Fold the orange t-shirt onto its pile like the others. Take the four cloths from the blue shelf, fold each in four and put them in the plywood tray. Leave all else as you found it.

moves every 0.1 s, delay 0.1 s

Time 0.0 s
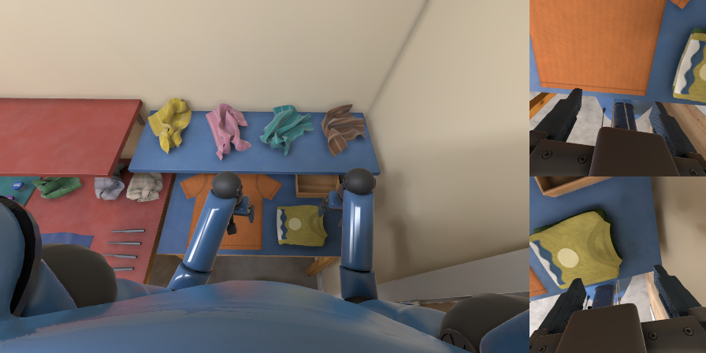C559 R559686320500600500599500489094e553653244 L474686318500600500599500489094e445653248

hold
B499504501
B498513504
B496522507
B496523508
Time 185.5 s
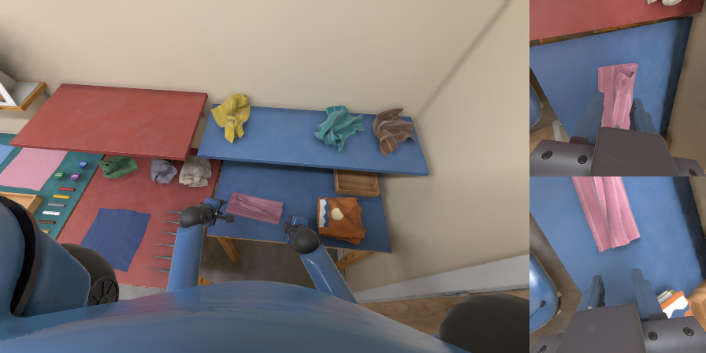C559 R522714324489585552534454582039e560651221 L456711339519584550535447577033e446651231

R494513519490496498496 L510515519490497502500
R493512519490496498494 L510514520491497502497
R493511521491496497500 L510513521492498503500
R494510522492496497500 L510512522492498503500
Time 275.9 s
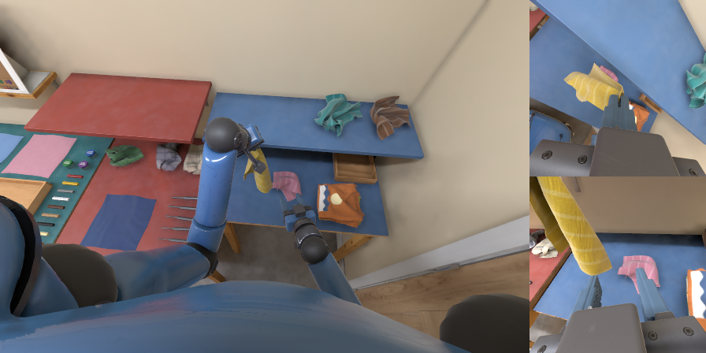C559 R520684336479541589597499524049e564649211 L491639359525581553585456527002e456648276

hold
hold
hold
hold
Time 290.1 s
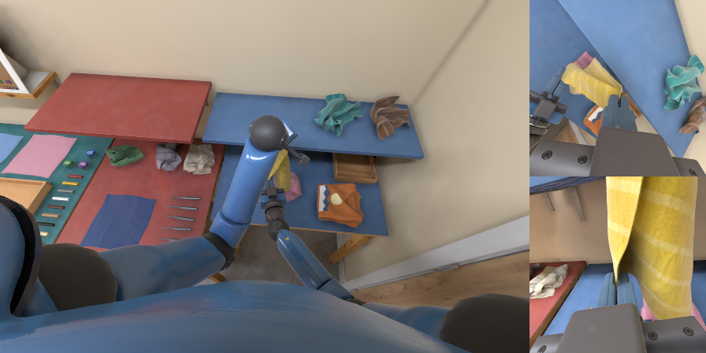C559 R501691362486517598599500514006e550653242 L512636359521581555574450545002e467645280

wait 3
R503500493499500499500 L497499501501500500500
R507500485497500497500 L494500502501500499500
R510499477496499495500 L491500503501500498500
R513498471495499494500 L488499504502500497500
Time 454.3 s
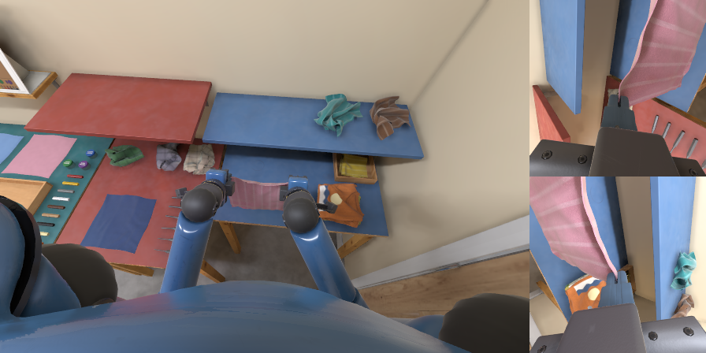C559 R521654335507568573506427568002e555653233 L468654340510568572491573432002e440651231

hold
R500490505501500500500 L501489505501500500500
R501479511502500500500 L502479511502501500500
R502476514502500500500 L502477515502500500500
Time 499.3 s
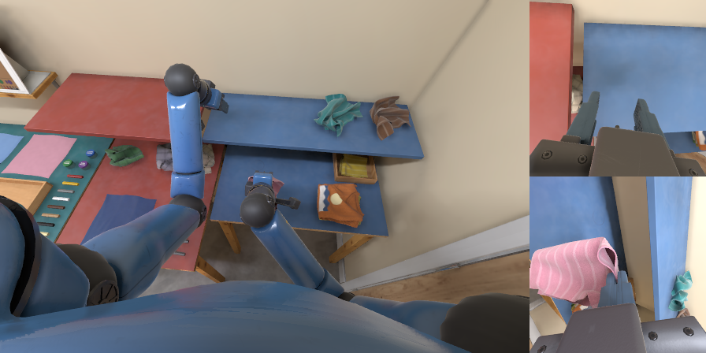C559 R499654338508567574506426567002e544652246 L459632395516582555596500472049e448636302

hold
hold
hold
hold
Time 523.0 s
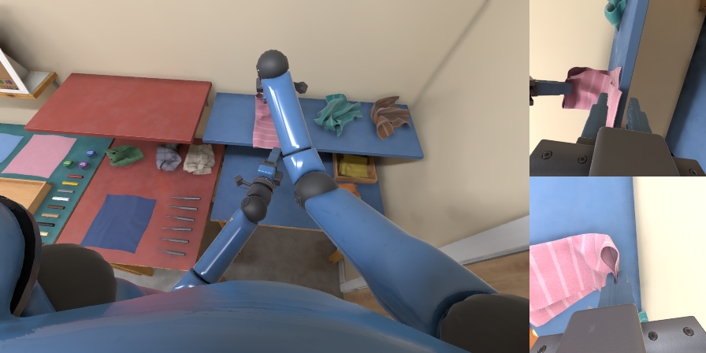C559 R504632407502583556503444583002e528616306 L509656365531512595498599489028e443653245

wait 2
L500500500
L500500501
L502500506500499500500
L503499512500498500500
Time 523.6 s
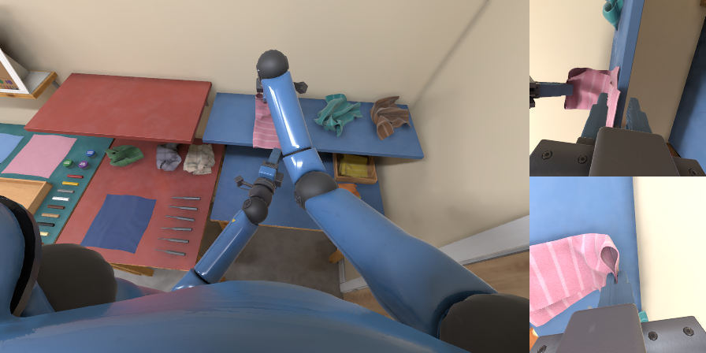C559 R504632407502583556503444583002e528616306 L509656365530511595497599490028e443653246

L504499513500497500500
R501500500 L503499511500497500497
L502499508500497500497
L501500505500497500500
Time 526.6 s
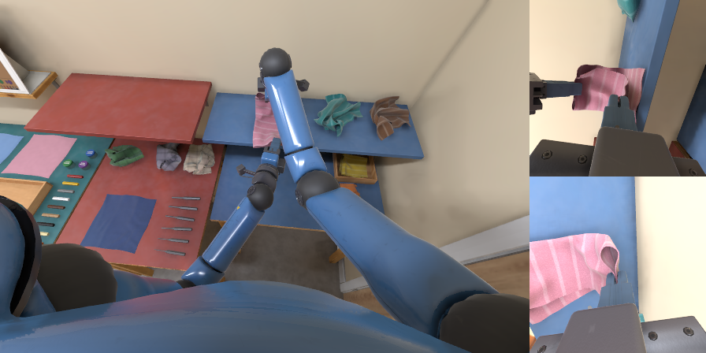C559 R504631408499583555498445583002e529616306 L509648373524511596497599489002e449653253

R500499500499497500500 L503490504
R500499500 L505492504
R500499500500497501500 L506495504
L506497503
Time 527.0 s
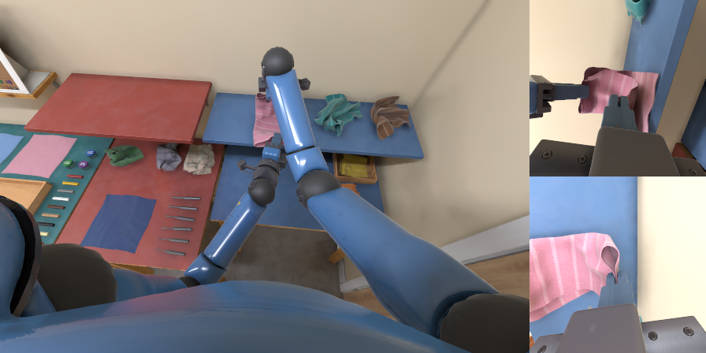C559 R504631408497584554496446584002e529615307 L510644375524511597497599490002e450653255

L506499502
L507500502499500500500
L507501501
L506502501499500501500
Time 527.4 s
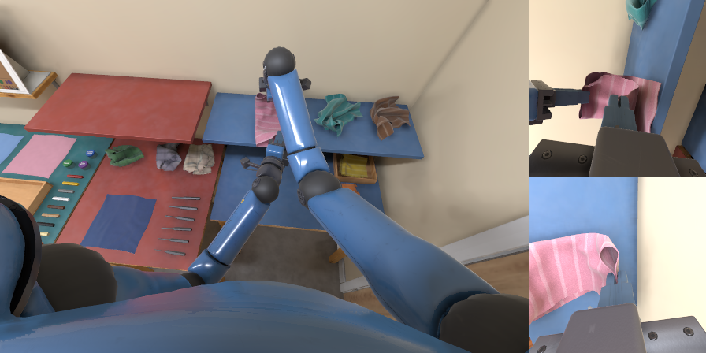C559 R504631408496584555494445583002e530616307 L513643376524512596497599489002e452653257

L507503501499500501500
L508504501498500500500
L507505500
L504503500
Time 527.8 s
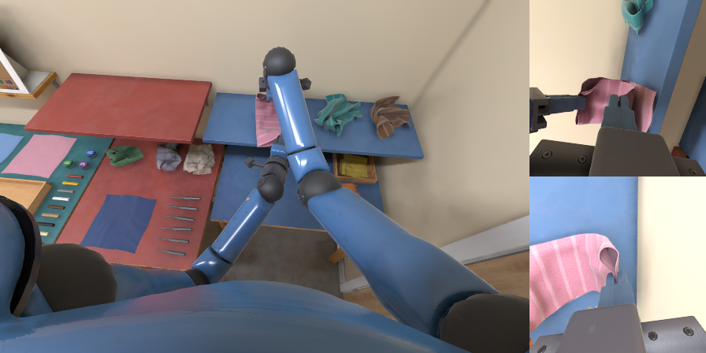C559 R504631408496584555495445583002e530616307 L517645377524514596497599487002e454652259

hold
L500500499
hold
hold
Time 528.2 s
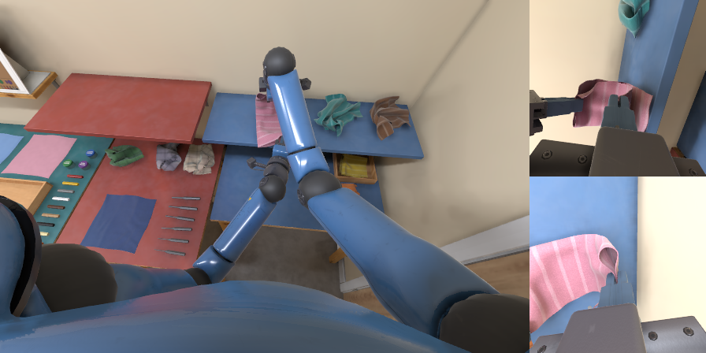C559 R504631408496584555495445583002e530616307 L517646377524514596497599487002e454652259

hold
L503503500498500501500
L505506500497499501500
L506506500497499501500
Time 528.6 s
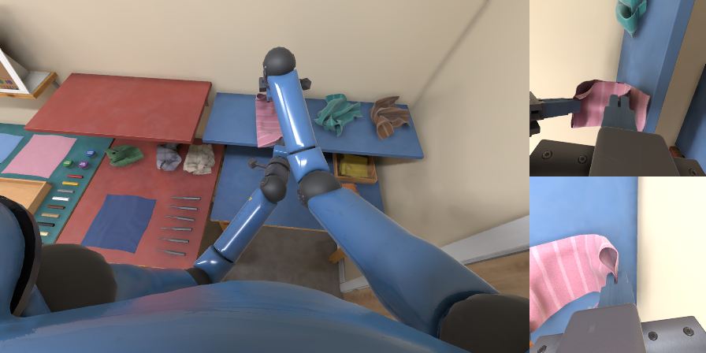C559 R504631408496584555495445583002e530616307 L518647377523516596496599484002e455652260

L505506500497500501500
L504506499497500501500
L503506499497500501500
L502505499
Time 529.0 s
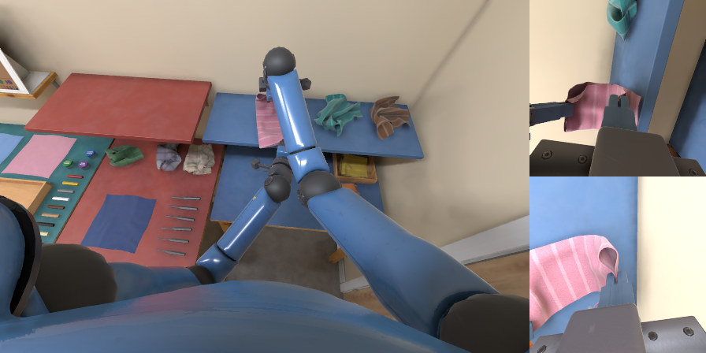C559 R504631408496584555495445583002e530616307 L520650377522520595495598480002e456652261

L501504499498500500500
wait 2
L500500500
hold
L500500500500500500510
L500498500500501500506
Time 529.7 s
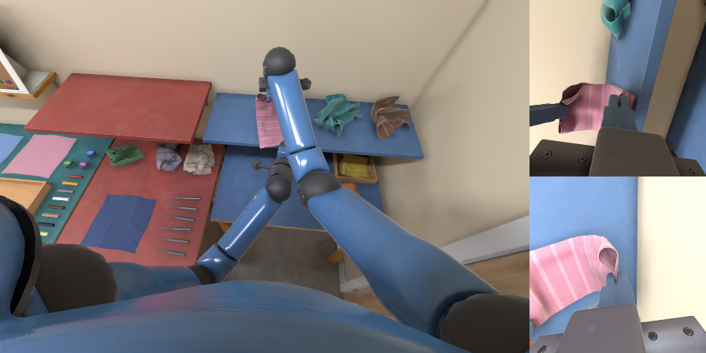C559 R504631408496584555495445583002e530616307 L520651376522522595495597478002e456652261

L500496500501502500510
L500496499501502500500
L499496499500502500510
L499497499500502499500
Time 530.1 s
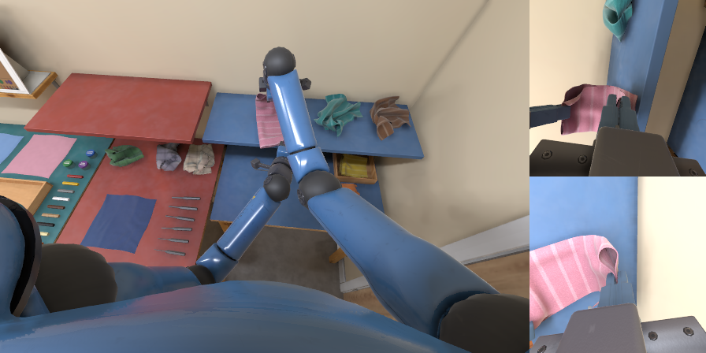C559 R504631408496584555495445583002e530616307 L521650376524522595494598479006e456652261

L499498498501502499500
L498498496501502500500
L497498492500502500500
L496499486500502500500
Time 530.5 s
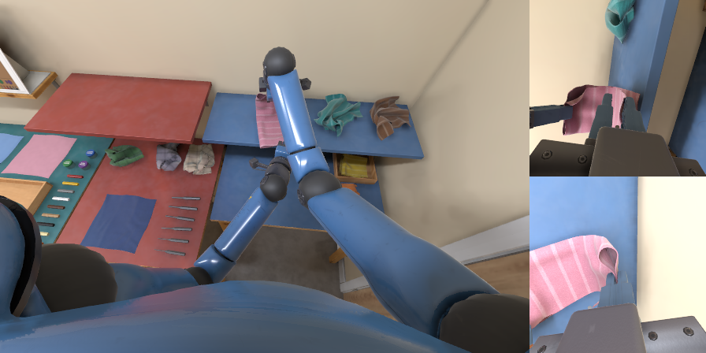C559 R504631408496584555495445584002e530616307 L520649375528521594494598480017e454652259

L495500482500502500503
L494499482500503500500
L492498482
L489499484496499496500
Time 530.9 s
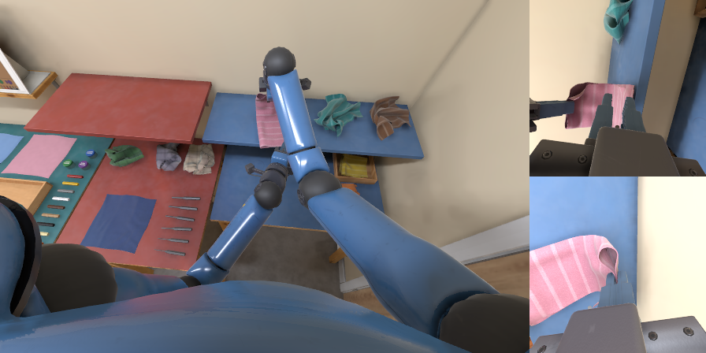C559 R504631408496584555495445583002e530616307 L517649368531521593493598480020e448653252

L485499487492497492500
L480499489490497491500
L475499489490496491504
L473499490490496491500
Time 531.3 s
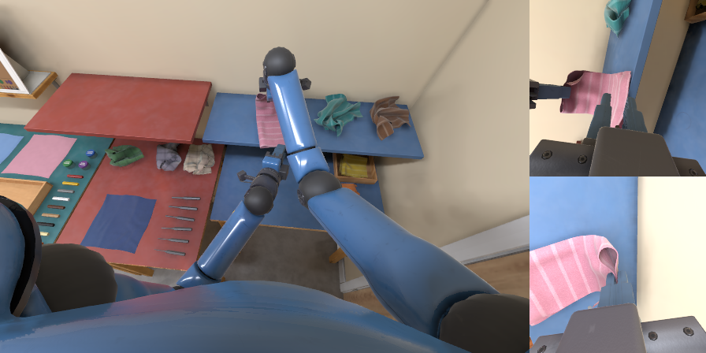C559 R504631408496584555495445583002e530616307 L511648362531528591503595470020e445653248

L472499491490496491500
L474499492490496491500
R500500499 L477499494490496491500
R501501498503500500500 L481499495490493491500
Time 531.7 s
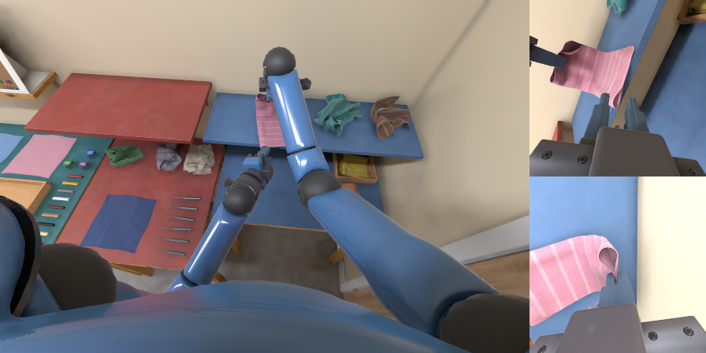C559 R504631408496584555495445583002e530616307 L498648358530538587521587455024e442653242

R502503497505499500500 L484499495490490491503
R502505494506499500500 L485499495490489491500
R503505491507499500500 L485499496490489491500
R504507488507499500500 L485499496490489491500
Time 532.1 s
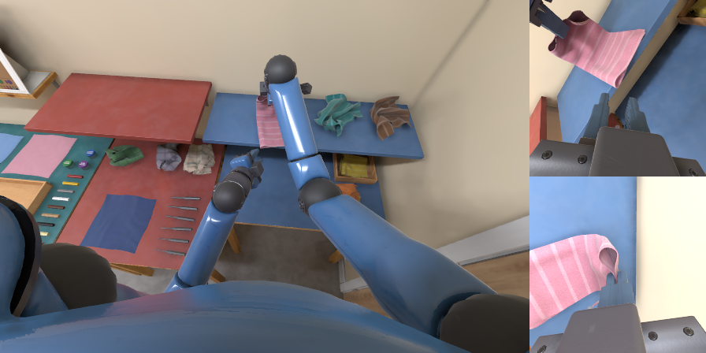C559 R505632405495579561494439579002e531623301 L490648356524548584539575447027e442653242

R504508487507499500500 L486499495490490491500
R503508487507499500500 L487499496490490491500
R503508487506499501500 L486499497490489491500
R504508487506499501500 L487499497490489491500
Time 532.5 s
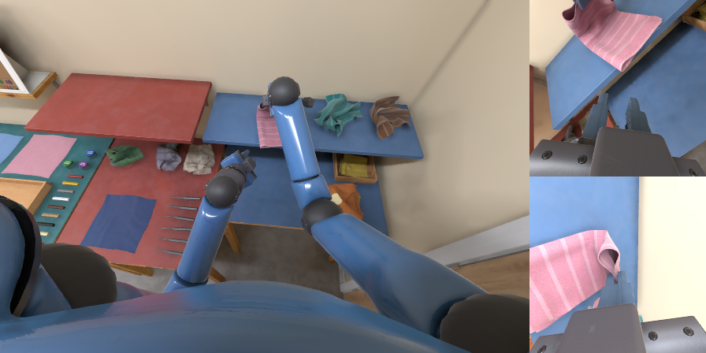C559 R507636400494572569493431572002e534632292 L484647354518558580558559444027e444653245

R505508486507500500500 L488499496490489491500
R505508484507500500500 L488499497491489491500
R504508483507500501500 L488499497491490491500
R504508484507500501500 L489499497490490491500
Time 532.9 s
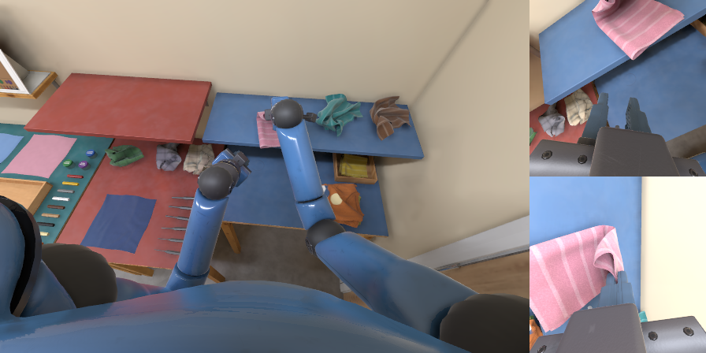C559 R508639394493566575493425566002e536638284 L479647353514566574573544447027e445653248

R504508486507500501500 L490499498490489491503
R503507488505500500500 L492500498490489491500
R502506489504500500500 L493499499490489491500
R502506490503500500500 L493499499490490491500
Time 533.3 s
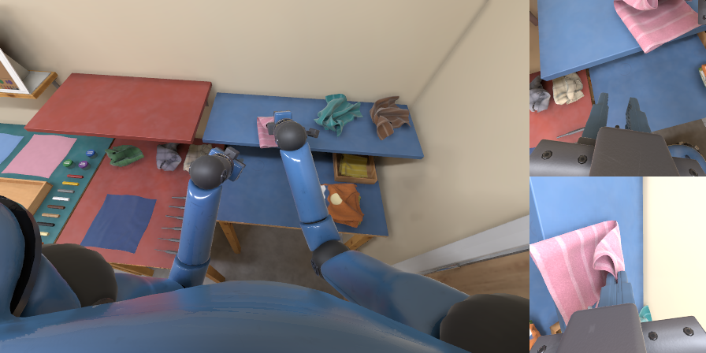C559 R510642388492558581494419558002e539644274 L475647352513574566586525455027e447653254

R502505492503500500500 L493500499490490491500
R502504493503500501500 L495500499490489491500
R502504493503500501500 L496499500491490492500
L498499500494494495500
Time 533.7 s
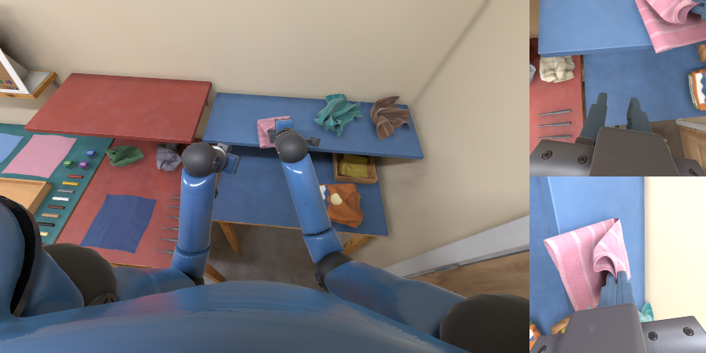C559 R511645383492554584495416554002e542648266 L472647351515583555595504469030e449652263

hold
hold
hold
hold
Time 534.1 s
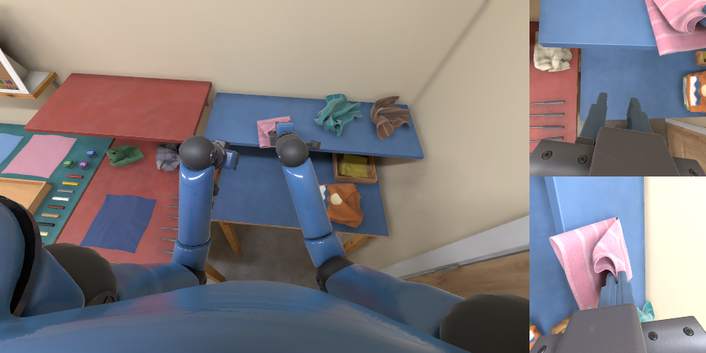C559 R511645383492553584495415553002e542648266 L471647351515584552596500472030e449652264

hold
R499503494501500500500
R498506489502500500500
R498506489503500500500
R498505490503500500500
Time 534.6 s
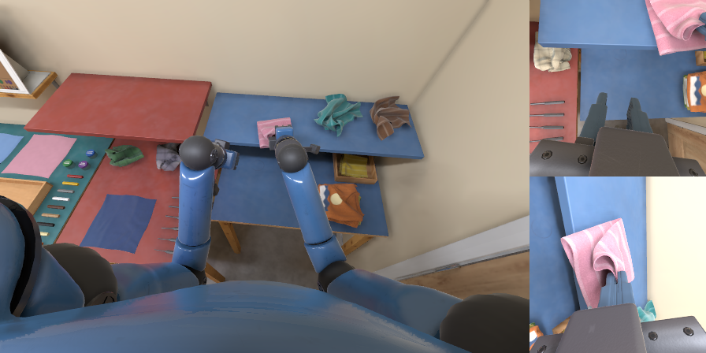C559 R511647380492552585495414551002e543649263 L471647351515584552596500472030e449652264

R497505492503499500500
R497505493503499500500
R498505494503500501500
R498505495503500501500
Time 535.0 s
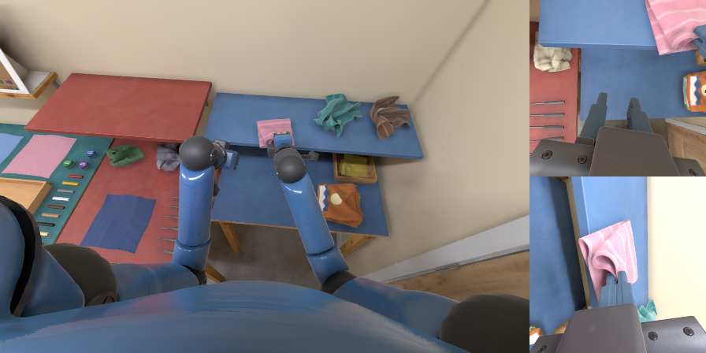C559 R509650376491547588495412547002e544651256 L471647351515584552596500472030e449652264

R498504495503500500500
R498504496503500500500
R499502498
hold
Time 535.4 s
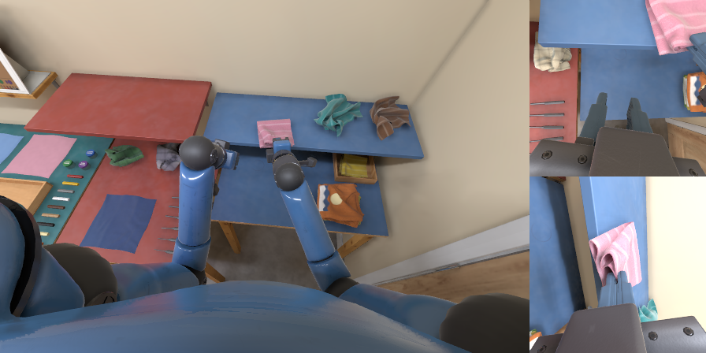C559 R509652375491544589495410544002e545651253 L471647351515584552596500472030e449652264

hold
hold
R502500500
R504499500
R504499500500501500500
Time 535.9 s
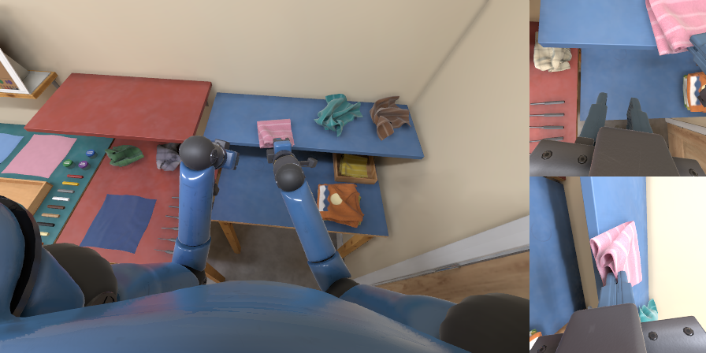C559 R510652375491544589495410544002e546651253 L471647351515584552596500472030e449652264

R503499500500501500510
R502499500501500500506
R501498499502500500511
R501497499
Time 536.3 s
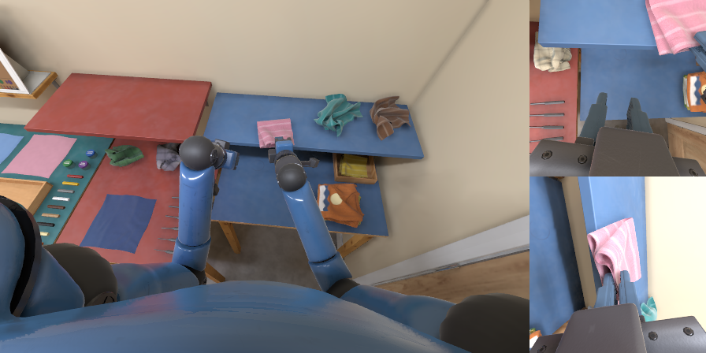C559 R510651375491543590496410543012e546652252 L471647351515584552596500472030e449652264

R500496499501500500508
R500496499502500500500
R501497498
R501497494503500501500
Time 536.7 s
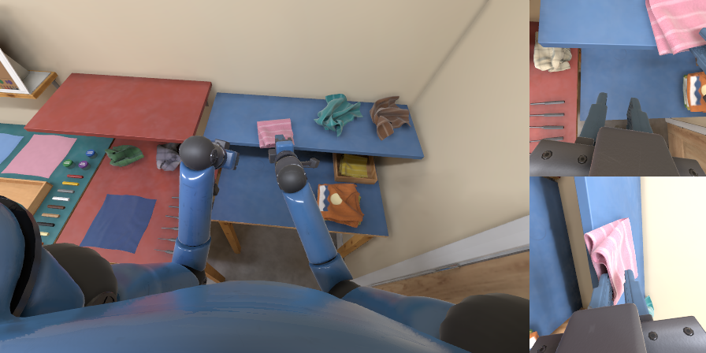C559 R511650374491541591496409541020e546652252 L471647351515584552596500472030e449652264

R501498490504500501503
R501499486504500501500
R502499484505500500500
R502499484505500500500
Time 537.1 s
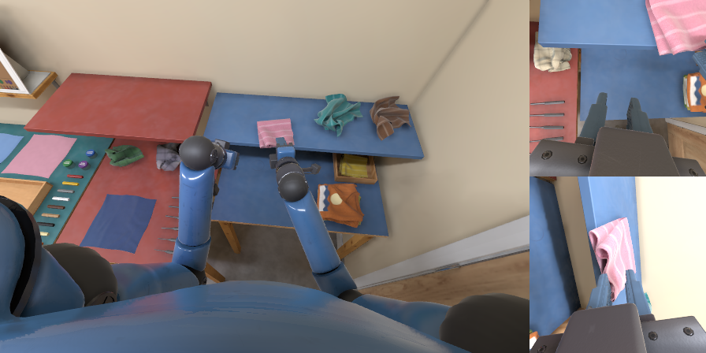C559 R511649369491535593497406535023e549653245 L471647351515584552596500472030e449652264

R501499487505500501510
R500500491505500501500
R499502494505500500508
R499504495505500500500
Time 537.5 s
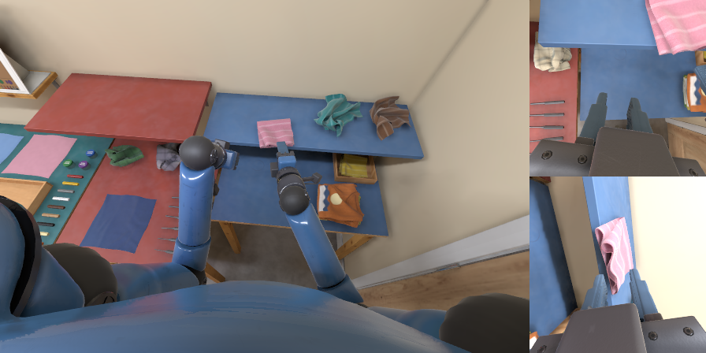C559 R511649364491527596497404527041e552653239 L471647351515584552596500472030e449652264

R499505496505500501508
R499506496505500501500
R499507497505500500509
R499507498505500500500
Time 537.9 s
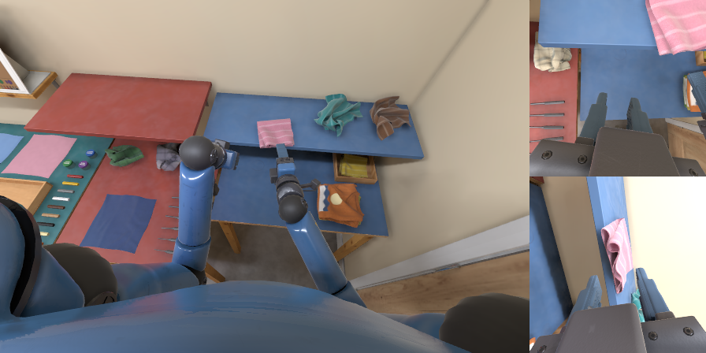C559 R511652363490521597498402521055e553653236 L471647351515584552596500472030e449652264

R498508499504500501500
R499506499
R500502500501500500500
hold
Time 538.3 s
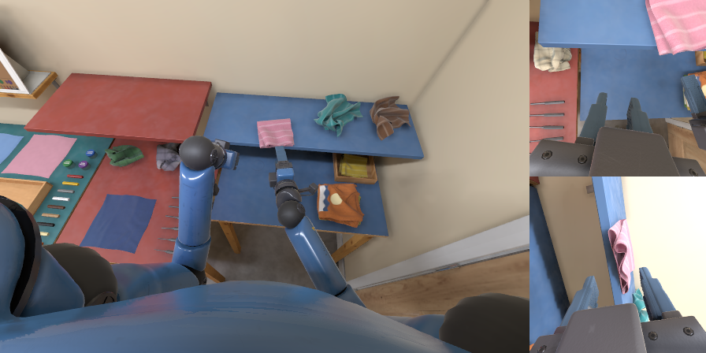C559 R510654362490516598499401516058e554653235 L471647351515584552596500472030e449652264

R500499500
R500499501
R499499511
R498500521
R497501525
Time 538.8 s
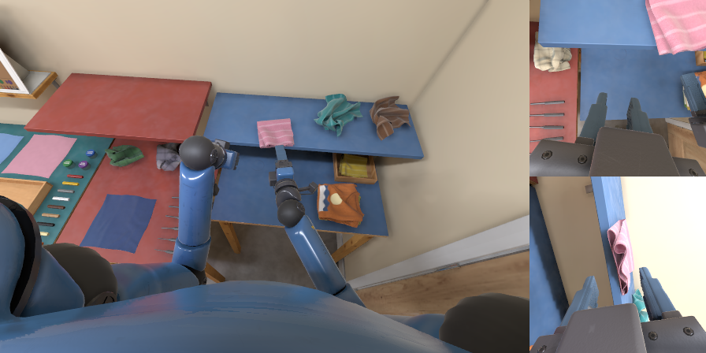C559 R510654366490516598498401515058e552653239 L471646351515584552596500472030e449652264

R497501523
R498500519500501500500
R499500515500501500497
R499500510
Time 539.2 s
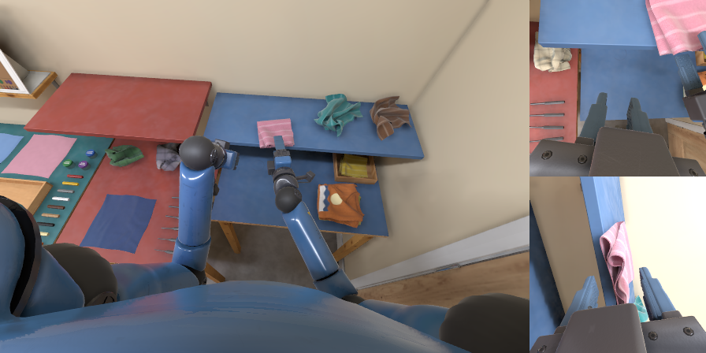C559 R509655374491516598498401516058e549653244 L471647351515584552596500472030e449652264

R499501506
R500502503
R500504500
R500506499
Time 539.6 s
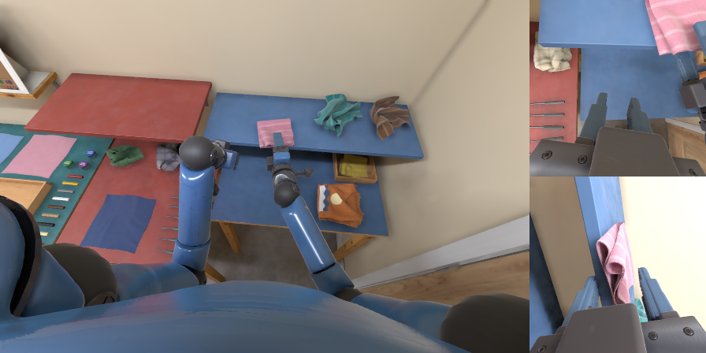C559 R509655378491516598499401515055e548652248 L471647351515584552596500472030e449652264

R500508499
R500509500
R500509500
R500505500
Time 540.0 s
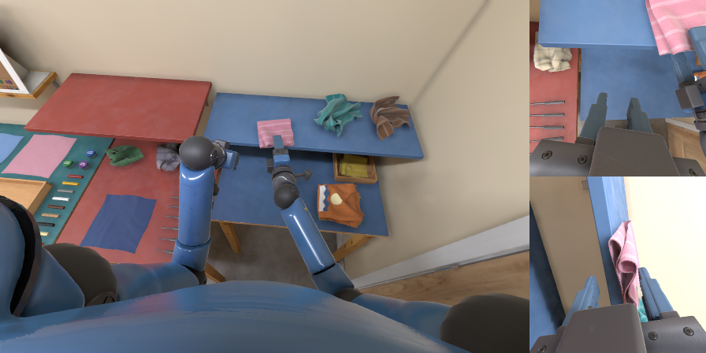C559 R509659378491516598499401516055e548652248 L471647351515584552596500472030e449652264

hold
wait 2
R500500499
R500501499
R500501500
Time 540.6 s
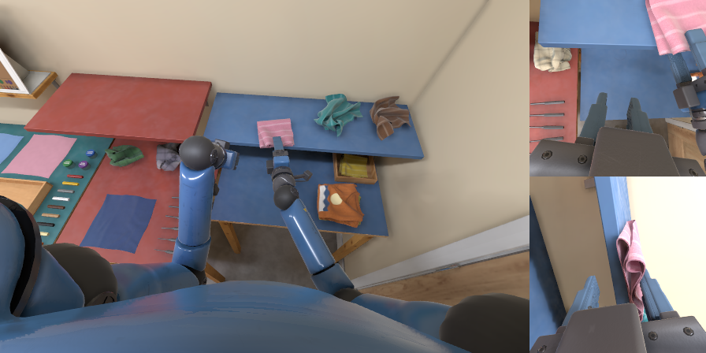C559 R509660378491516598499401516055e548652247 L471647351515584552596500472030e449652264

hold
R500500500
hold
R500501499500501500500
R500501499500502500500
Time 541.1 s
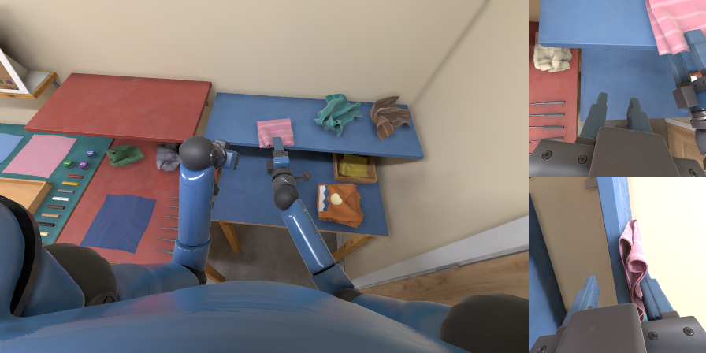C559 R509660378491516598499401516055e548652247 L471647351515584552596500472030e449652264

R500500499500503500500
R500499498500503500500
R500500496500503500500
R500501495500503500500
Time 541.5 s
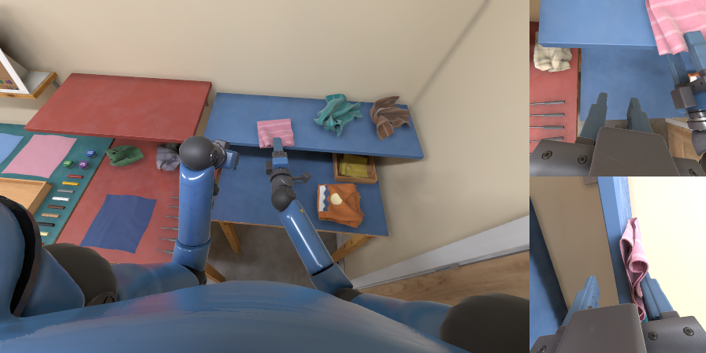C559 R509661377495516599499401516055e548652248 L471647351515584552596500472030e449652264

R500501495500503500500
R500500494500503500500
R501500494500502500500
R501500493500502500500
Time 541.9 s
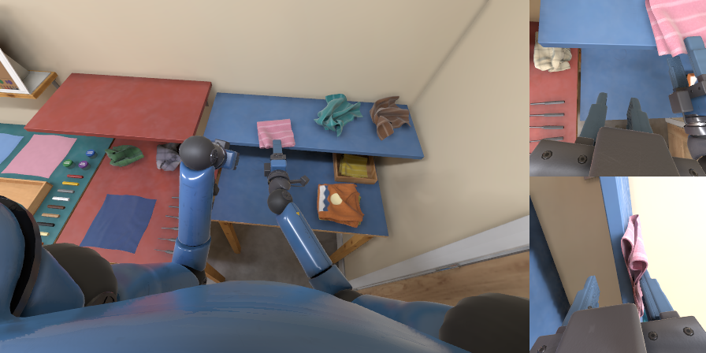C559 R509661375500516599500401516055e548652247 L471647351515584552596500472030e449652264

R500501494500502500500
hold
R500500500
hold
